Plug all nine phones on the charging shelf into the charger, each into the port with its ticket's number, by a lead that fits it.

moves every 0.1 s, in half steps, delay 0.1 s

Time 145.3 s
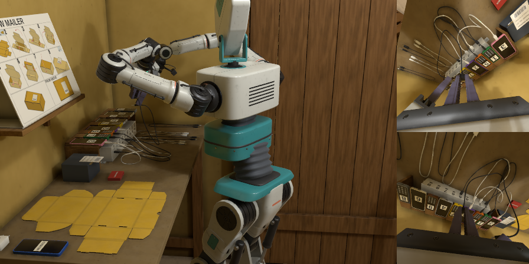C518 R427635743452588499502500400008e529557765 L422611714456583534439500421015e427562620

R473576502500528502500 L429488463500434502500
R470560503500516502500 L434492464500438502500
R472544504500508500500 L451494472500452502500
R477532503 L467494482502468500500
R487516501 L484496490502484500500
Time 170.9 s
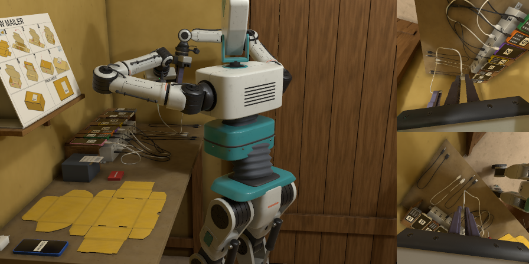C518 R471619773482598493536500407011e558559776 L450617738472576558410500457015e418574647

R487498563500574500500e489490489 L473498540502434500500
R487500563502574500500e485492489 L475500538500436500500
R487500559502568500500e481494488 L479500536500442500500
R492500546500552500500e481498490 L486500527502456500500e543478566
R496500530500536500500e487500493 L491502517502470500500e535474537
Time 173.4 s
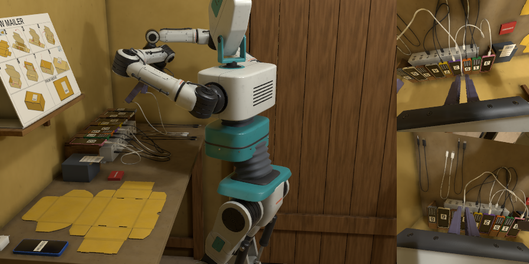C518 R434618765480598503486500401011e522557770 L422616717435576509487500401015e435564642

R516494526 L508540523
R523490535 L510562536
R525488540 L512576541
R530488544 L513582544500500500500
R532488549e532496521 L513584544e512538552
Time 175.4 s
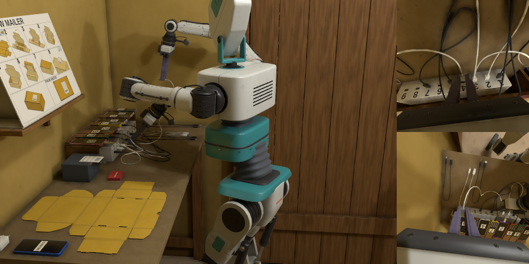C518 R454609796480598503487500401011e541557783 L420669732435576508487500401015e436592661

L492500503
L483500506e501496503
L483500506e501496503
L486500503e500498500
L489500502
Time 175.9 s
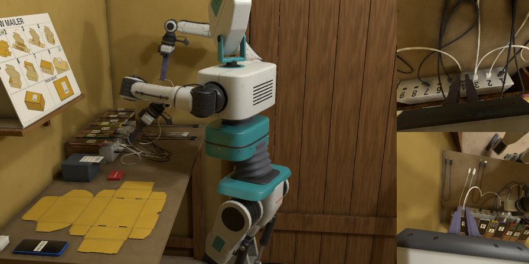C518 R454610796480598503487500401011e541557783 L417669733435576508487500401015e436591661

L487498501
L485498500501500503500
L485498500
L486498499500498504500
hold
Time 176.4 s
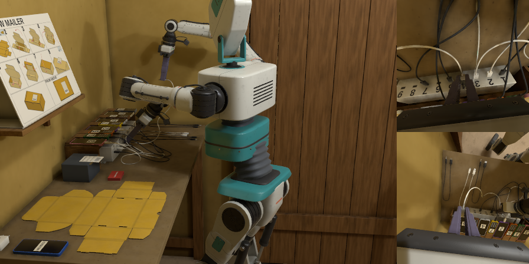C518 R455609796480598503487500401011e541557783 L415669733436576509487500401015e436591661

hold
L479498498500500504500
L470496499500500506500
L464496499502498507500
L461496500501498509500
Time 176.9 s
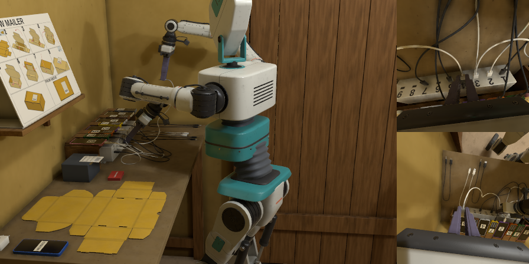C518 R455609796480598503487500401011e541557783 L413669733435576509486500401015e435592660

L467496498501498509500
R497502501
hold
hold
L484498498500498504500
L498500499500498500510
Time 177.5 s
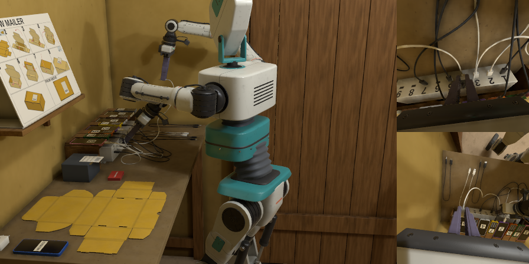C518 R455609796480598503487500401011e541557783 L413669733435576508487500401015e435592660

L501500498500498500500
L501500498
hold
hold
hold
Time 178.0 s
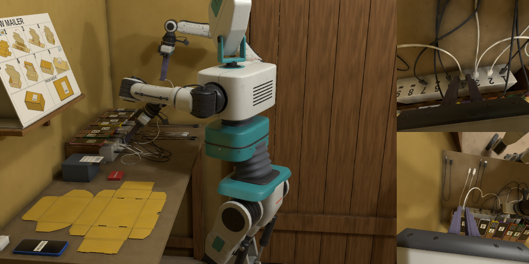C518 R454609796480598503487500401011e541557783 L413669733435576508487500401025e435592660

R499502497 L504496500
R489514485 L518480498
R477528470 L536458497e504470501
R466542455e475504488 L553436495e507456505
R458552443e465506484 L567424494501500498500e510454506
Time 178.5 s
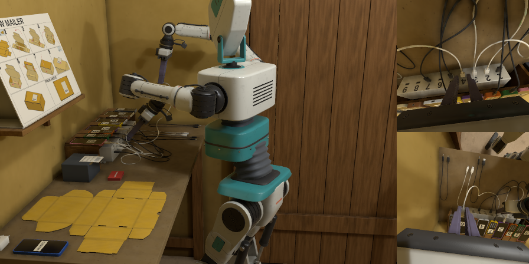C518 R450615790481598503487500401011e537558782 L421660732435576508487500401025e436586661

R454556437e459512484 L575426495500504496500e509456504
R454558437e457514483 L579436496497512492500e508462501
R455558435e454516480 L575458499497520486500e502474494
R454558437e454518475 L571480504495526481500
R452558436 L568490507493530480500
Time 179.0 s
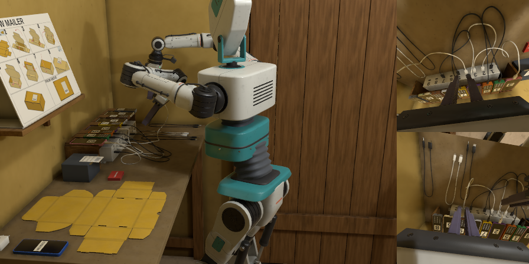C518 R437631772481598503487500401011e525562776 L442645732445582515473500404025e438578660

R453558439 L566492507493530480500
R455556450 L567492505493530480500
R457554462 L564492506492530482500
R460550476 L552494505492524486500
R463544490 L535496503494516489500
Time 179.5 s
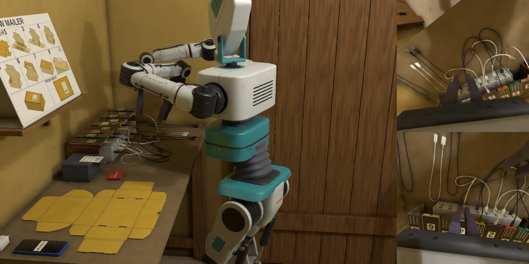C518 R424647760481598503487500401011e511571768 L459643733464591522448500415025e437578659

R468536498e473526476 L517498500
R476528501 L504500500
R489514502 L502500501500500500500
R497504501
L500500500
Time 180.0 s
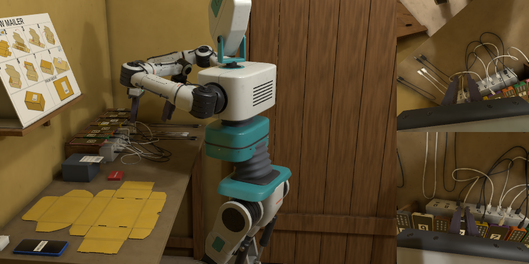C518 R419653760480598503487500401011e507576764 L461643733467592521445500417025e437578659

hold
R498500499
R492500499
R486498497499502497500
R486498497
R487500499500500500500
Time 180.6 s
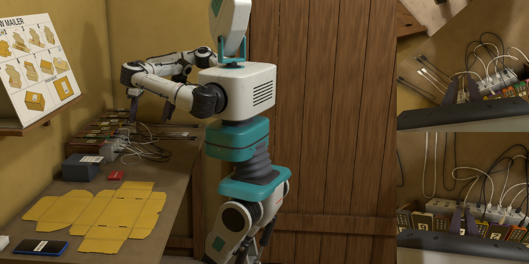C518 R417653759481598502487500401011e504578761 L461643733467592521445500417025e437578659

R487500501501500503500
R486498503500500504500
hold
R489498502
hold
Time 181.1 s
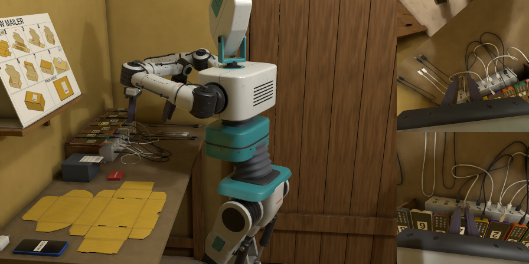C518 R416653759481598502487500401011e503580759 L461643733467592521445500417025e437578659

hold
R480496503502500507500
R473496504503500510500
R473494504
hold
hold
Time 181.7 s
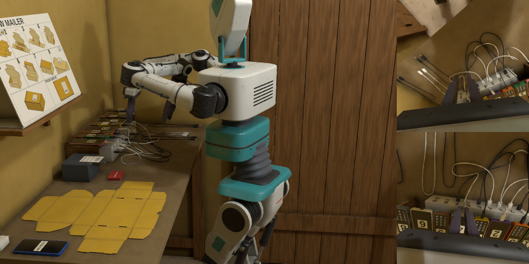C518 R415653760481598503487500401011e502581758 L462643733467592521445500417025e437578659

hold
R490498503500500504500
R497500501500500500510
R500502500498500499509
hold
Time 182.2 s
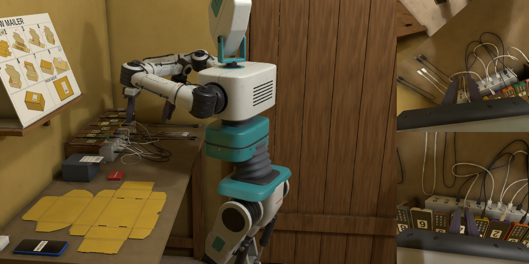C518 R415653760482598502487500401015e502581758 L461643733467592521445500417025e437578659

L500500500
R500496500 L500502496
R504480500 L502510477
R512462496 L506520457
R531454482e528448522 L511528433e479504462
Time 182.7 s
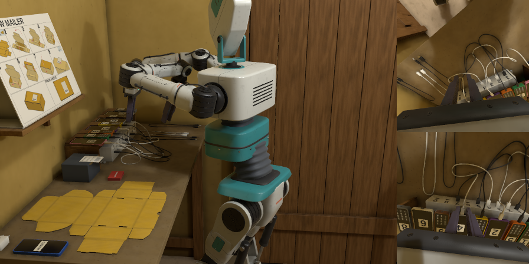C518 R416649759481598502487500401020e504578760 L462645728467592522445500417025e435579656

R551458464 L512534419e476504452
R566474451 L510528431
R573494445 L506520453
R571502444 L502512477
R566502446501500498500e532462511
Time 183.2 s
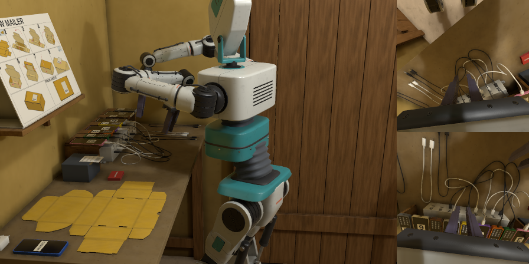C518 R433643746480598503487500401020e516563768 L464652713467592522445500417025e431581647

R553502458e523468502
R537502471
R518502486 L500500500
hold
hold
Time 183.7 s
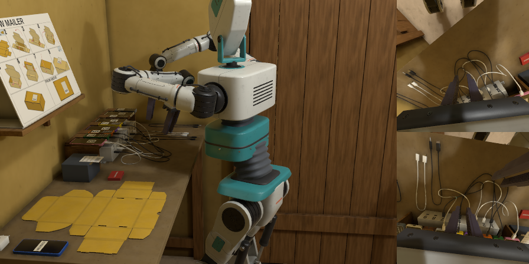C518 R441643739481598503487501401020e520558769 L464652713467592521445500417025e431580648

B500500499
B500500494
B500500486
B500500475
L501500503 B500500464
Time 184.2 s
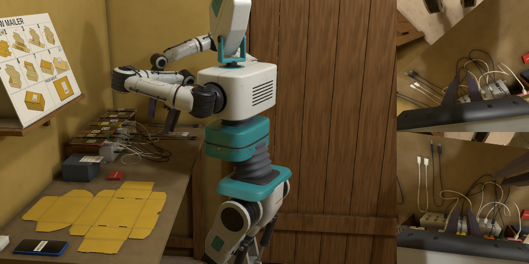C518 R445643743481598504483500402020e524558770 L466652716468592523441500419025e430580653

R501500503 B500500455
B500500447
B500500440
B500500434
L502500500 B500500429
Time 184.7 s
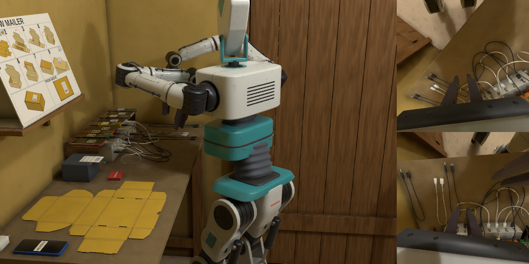C518 R467643766483598508460500409020e547558772 L481652734475592530424500435025e431580678

R502500500 B500500425
L500500500500502500500 B500500423
L500500500 B500500422
B500500423
B500500426
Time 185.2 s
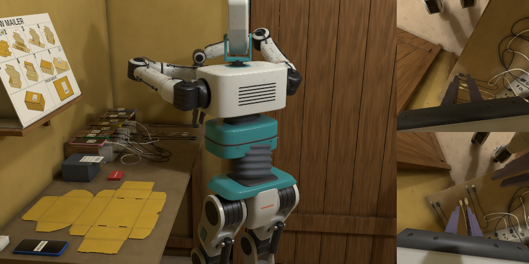C518 R501643785486598513434500425020e579558767 L505652750485592536408500462025e440580711

B500500430
B500500434
B500500440
B500500448
B500500456
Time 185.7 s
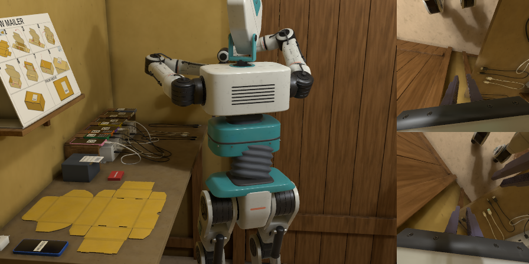C518 R527643792489598515420500440020e603558756 L524652757493592538402500482025e454580736

R497500499 B500500465
B500500475
L497500499 B500500486
R498500501 L497500499500498500500
hold
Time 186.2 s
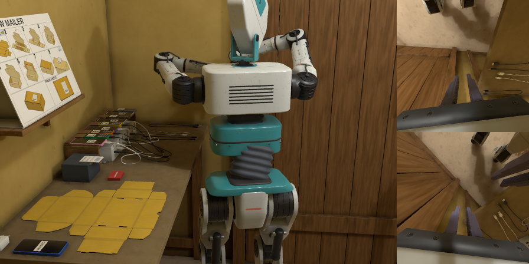C518 R538643793490598516415500447020e610558751 L532652759496592539401500490025e460580743

hold
hold
L493480504503512501500
L485460511504528500500
L471446518506544499500
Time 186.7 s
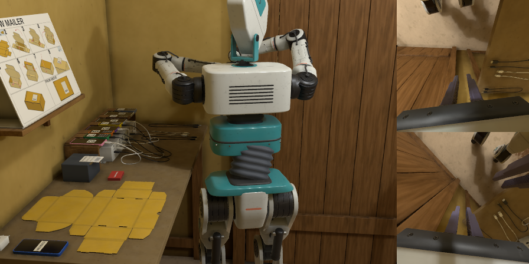C518 R538643793490598516415500447020e610558751 L530647760500591541400500500025e456579741

L456442524508556498500
L443452530510562497500
L433468535510564497500
L427484537510564497500
L425494538507562496500
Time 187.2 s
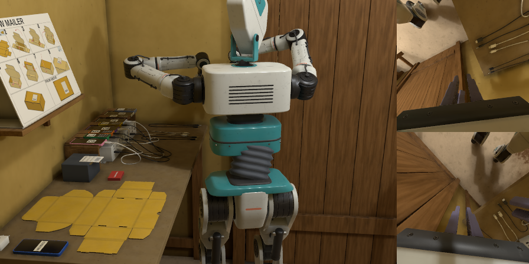C518 R537643793490598516415500447020e610558751 L514636768527587540416501555025e424584718

L426502535507560496500
L427504534508558493500
L430516530508558493500e477524455
L434528526508562493500
L441544522507564492500
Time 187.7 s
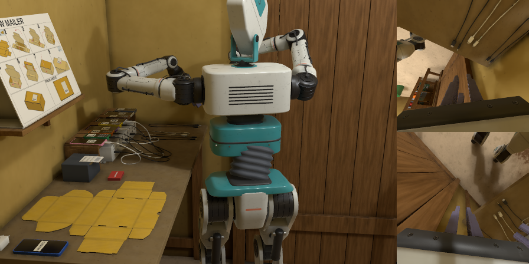C518 R538643793490598516415500447020e610559751 L492641778554582520465501594025e414594703

L450562517504564491500
L458574512502564492500
L464582509502560492500
L471572505502550492500
L479550503502536495500e531516542
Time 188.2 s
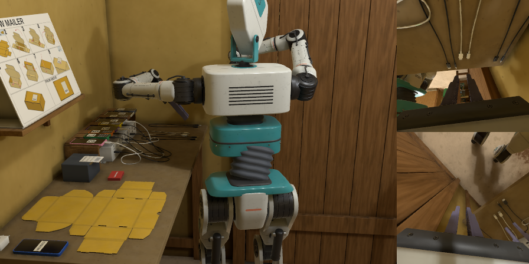C518 R538643793490598516415500447020e610559751 L483659780564576490515501599025e421605714

L488526502502520499500e520504528
hold
L498504501
hold
hold
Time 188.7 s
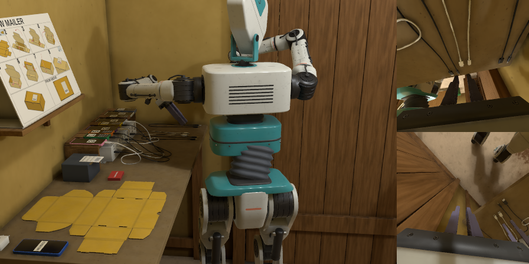C518 R538644793490598516415500447020e610558751 L481662781563576485524500597025e424605718

L498512501
L497532499
L497548499
L497556499
L498550501
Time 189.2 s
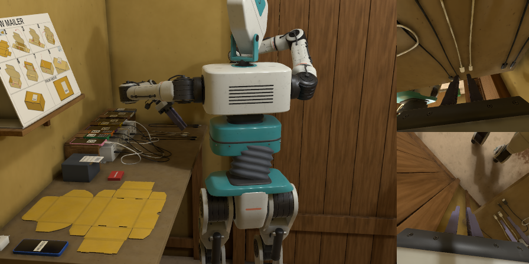C518 R538643793490598516415500447020e610558751 L481672781563576485523500597025e425609718

L500536500
L500520500
L498508501
hold
hold
L500502500501500502475
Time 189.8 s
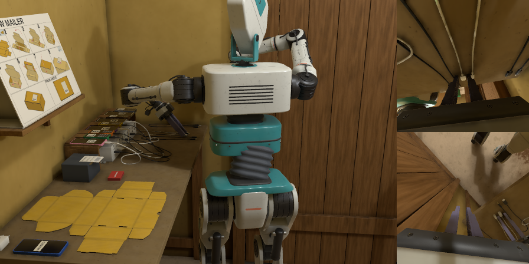C518 R538643793490598516415500447020e610558751 L481677781563576485524500597025e426612718

hold
hold
hold
hold
hold
L498476501500496500500
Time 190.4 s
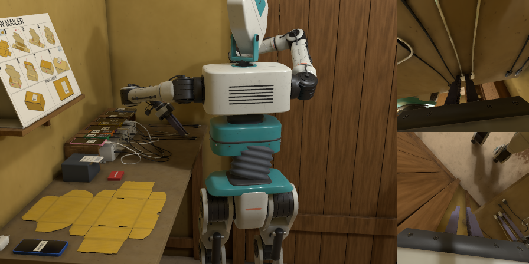C518 R538643793490598516415500447020e610558751 L481677781563577485524500597015e425611718

L498448501500490500500e482474485
L493432499500468500500e460464454
L487432498499442498500e444464421
L483438498499430498500
L480444497499426498500
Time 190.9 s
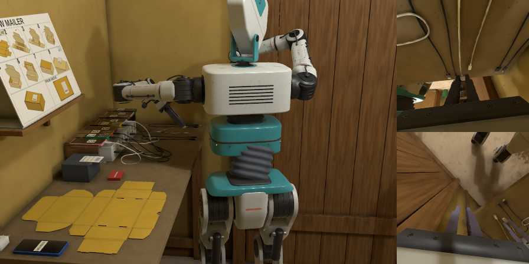C518 R537643793490598516415500447020e610559751 L478662781564577506491500600015e414603702

L478448498499426498500
L476450498499426498500
L474456494499426498500
L470460492499426498500
L464468486499426498500
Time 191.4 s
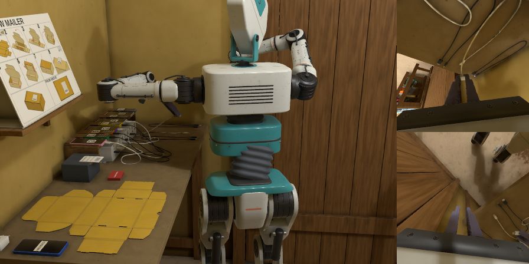C518 R538643793490598516415500447020e610559751 L471649780544576547428500569015e408597679

L457478481499426498500
L451488477500424500500
L446494473500424500500
L443498468500424500500
L442500466499424498500
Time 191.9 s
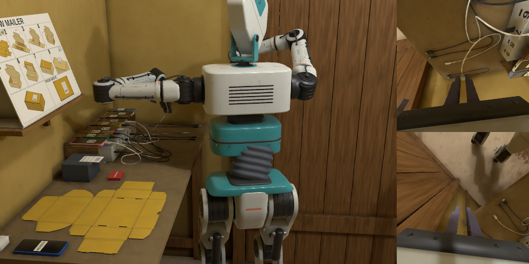C518 R538643793490598516415500447020e610559751 L458644773503576565400500505015e407596673

L443500463500424500500
L444500461500424500500e505498559
L444502458500422500500e508498567
L445502455498424501500e511500569
L447502454498424501500
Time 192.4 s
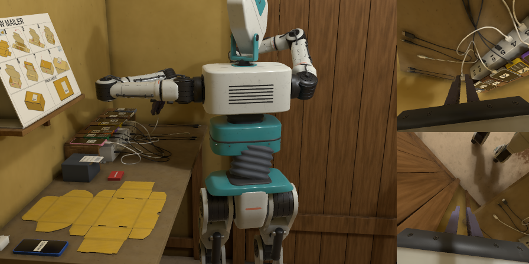C518 R538644793490598516415500447020e610559751 L443644762459575552422501437015e409596686

L449502453498426501500
L459506459497434499500e512488546
Re498494501 L470508467497444499500e511460535
L473512472500452500500e512454525
L475544480500464500500e505484513
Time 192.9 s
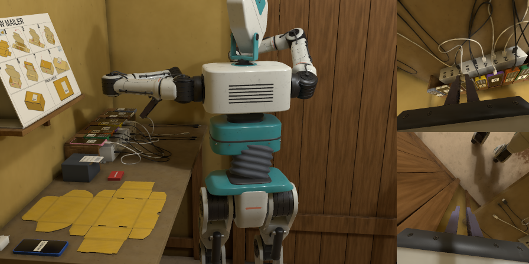C518 R537644793490598516415500447020e610558751 L431645752437575518473500404015e412590697

L479576491500480500500e503512510
L480588502500492500500e502524508
L480580509e498526501
L480562513e500518500
L478542514
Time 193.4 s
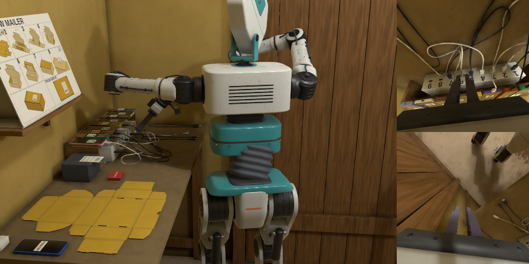C518 R538643793490598516415500447020e610558751 L425665751435575508487499401015e413595699

L487520510
L497506502
hold
hold
hold
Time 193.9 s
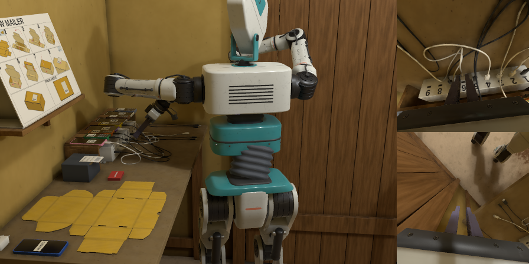C518 R538643793490598516415500447020e610558751 L422669753435576509487500401015e412596699

hold
L491500505
L483500507
L482500505
L486500503
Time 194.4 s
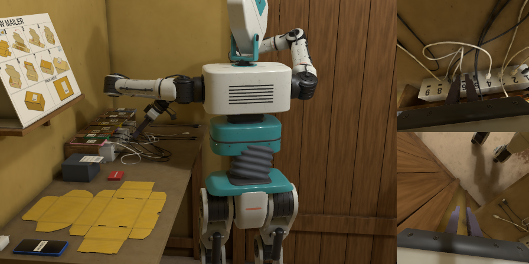C518 R538643793490598516415500447020e610558751 L420669753435576509487500401015e412596698

L488500502501498502500
L489500501
L489500501499500503500
L487500501
hold
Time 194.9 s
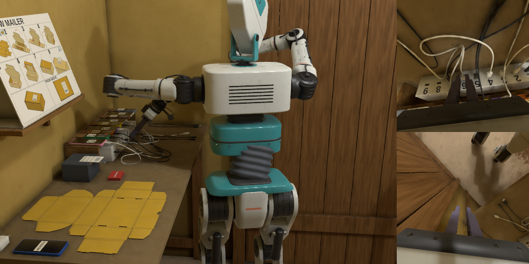C518 R538643793490598516415500447020e610558751 L418669754434575508487500401015e412596697

L489500501502500503500
hold
hold
L485500502
L476500502501498506500
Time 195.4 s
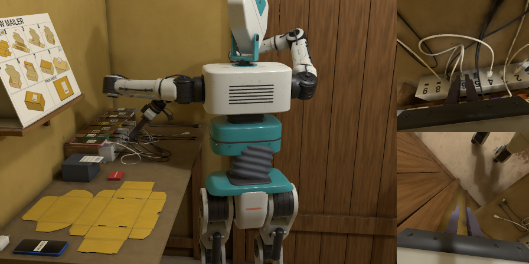C518 R538643793490598516415500447020e610558751 L417669754434575509486500401015e411596696

L471500502
L471500502501498506500
L473500501
hold
L473500501500498509500
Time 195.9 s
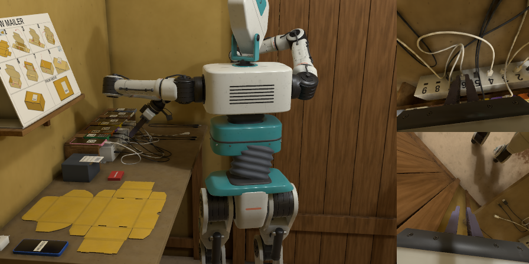C518 R538643793490598516415500447020e610558751 L416669754434575509486500401015e411596695

hold
hold
hold
hold
hold
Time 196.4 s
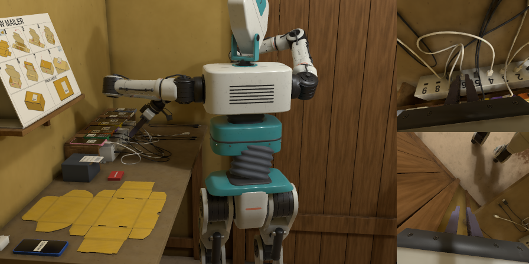C518 R538643793490598516415500447020e610558751 L416669754434575509486500401015e411596696

hold
hold
hold
hold
hold
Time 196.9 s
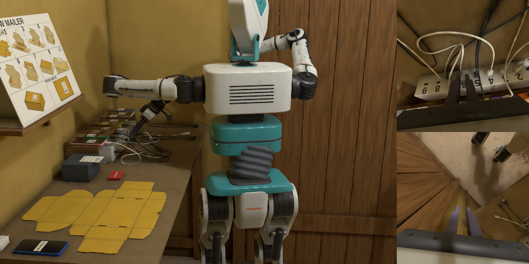C518 R538643793490598516415500447020e610558751 L416669754434575509486500401015e411596696

hold
hold
hold
hold
hold
